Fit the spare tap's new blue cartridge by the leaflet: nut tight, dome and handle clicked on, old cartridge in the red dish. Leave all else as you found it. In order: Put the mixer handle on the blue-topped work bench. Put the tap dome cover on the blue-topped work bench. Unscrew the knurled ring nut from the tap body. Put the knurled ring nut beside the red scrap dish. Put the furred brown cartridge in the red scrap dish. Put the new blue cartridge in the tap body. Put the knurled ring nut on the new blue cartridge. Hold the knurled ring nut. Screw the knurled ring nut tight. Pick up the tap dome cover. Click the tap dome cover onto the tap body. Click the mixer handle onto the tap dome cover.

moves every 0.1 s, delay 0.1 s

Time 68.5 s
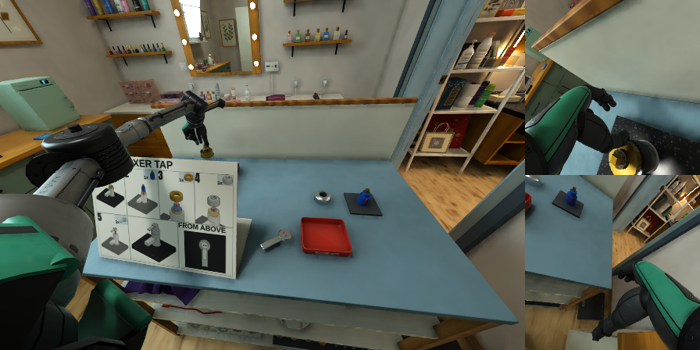C537 R604591266500600499546500589096t515488623i521606624m504606625r487607622l472604602e578599179 L431588424500600500562500421048t522478623i524415625m507415625r490460566l479461560e418537316 E527532

L499501478t490514501
L510501481500502500500t496513500
L515500487500503500500t500511500
L518500494t504510500
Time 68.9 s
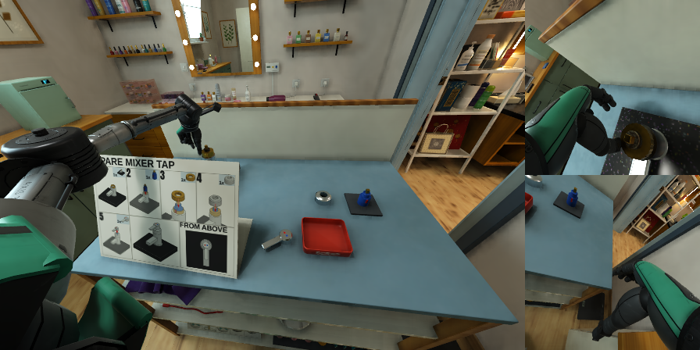C537 R604591266500600500546500589096t515488623i521606624m504606625r487607622l472604602e578599179 L430588418500600500560500420057t506487624i524415625m507415625r490460566l479461560e409536312 E527532

L519500500500502500500t508507501
L517500507t511503501
L512500512500502500500t513497501
L508500515500503499500t512492501
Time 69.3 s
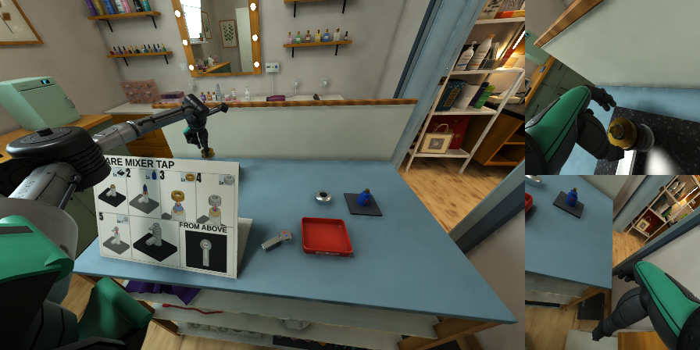C537 R604591266500600500546500589096t515488623i521606624m504606625r487607622l472604602e578599180 L437588418500600500558500418072t506502623i524415625m507415625r490460566l479461560e412536314 E527532

L503501515500503500500t508488501
L496502511500503500500t502488500
L491501505500503500500t499489500
L487500498501503500500t497492500
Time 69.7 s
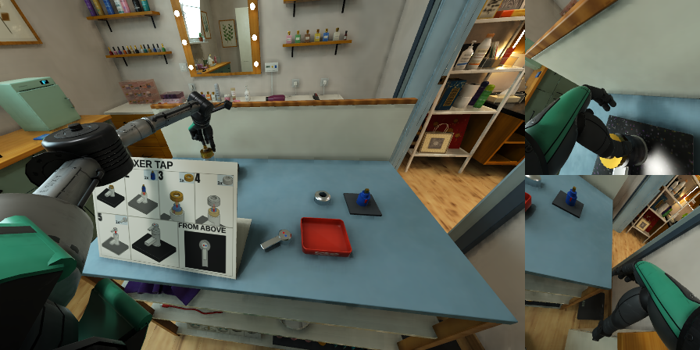C537 R604591266500600500546500589096t515488623i521606624m504606625r487607622l472604602e578599179 L438588425500600499555499416065t521495624i524415625m507415625r490460566l479461560e420536318 E527532

L484500492501503500500t493494500
L481500486
L481501482t489503501
L486501478t487509501
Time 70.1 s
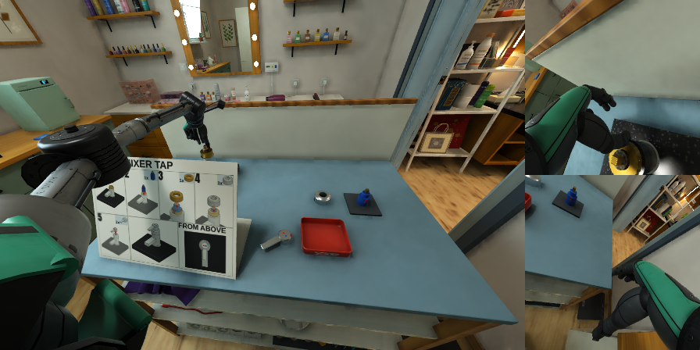C537 R604591266500600500546500589096t515488623i521606624m504606625r487607622l472604602e578599179 L432588425501600500553500415050t525480623i524415625m507415625r490460566l479461560e417536316 E527532

L497502476500502501500t486515501
L509502480t491517500
L516501485500502500500t497517500
L519500492500502500500t502512499
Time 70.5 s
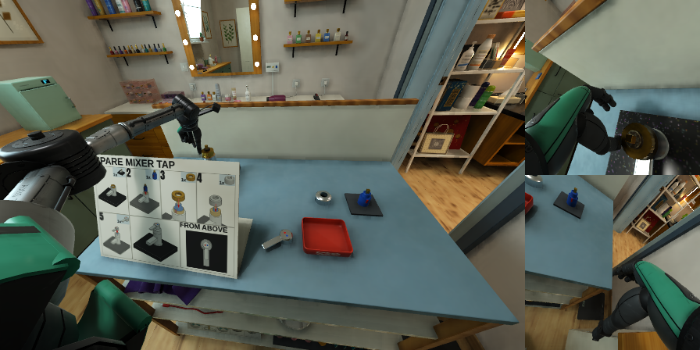C537 R604591266500600500546500589096t515488623i521606624m504606625r487607622l472604602e579599179 L430588419500600500552500415057t508487624i524415625m507415625r490460566l479461560e409537312 E527532

L519500499500502499500t506508500e531499518
L517500505500502499500t509503500
L513499510500502500500t511498501
L508500514500502500500t512494501
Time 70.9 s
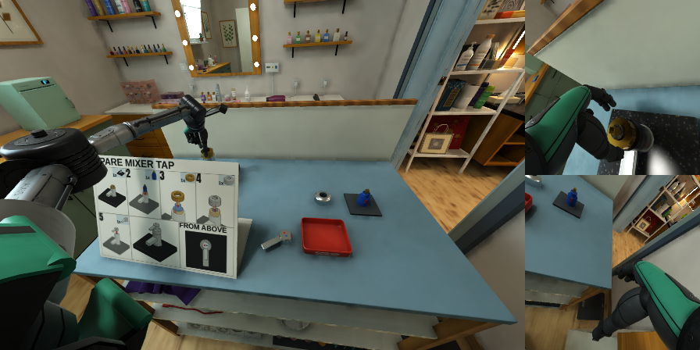C537 R604591266500600500546500589096t515488623i521606624m504606625r487607622l472604602e578599179 L437588418500600500549500413072t506502623i524415625m507415625r490460566l479461560e410536313 E527532

L504500516500503500500t509490501
L497501513500503500500t503488501
L491501508500503500500t499489500
L486500500500503500500t496490500
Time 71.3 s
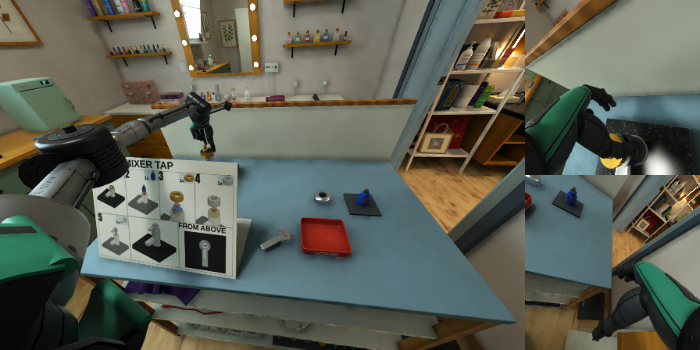C537 R604591266500600500546500589096t515488623i521606624m504606625r487607622l472604602e578599179 L439588425500600499546499411068t521498624i524415625m507415625r490460566l479461560e418536317 E527532

L484500494501503500500t493493500
L481500488t491496500
L480501482t489502500
L485501479t487508500
